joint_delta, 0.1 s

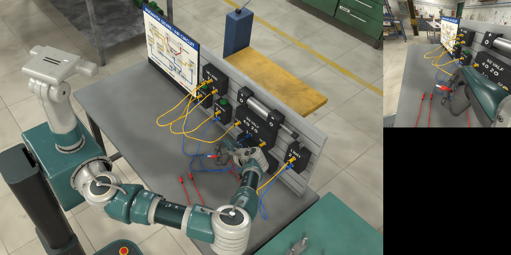R joints 99 60 -115 97 -32 47 142, 492 -126 212, -36 40 -84, 62 78 11, 0, tips 18 36 106, 19 56 107, 7 45 62, -10 43 56, -22 42 51. Torso joints 718. Base. Camera -71 -716 1277, 41 53 -74, 79 -61 0

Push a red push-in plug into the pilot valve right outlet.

R511545470564482330606500t502515490i503485491m500500501r499500500l500499500 B500500500
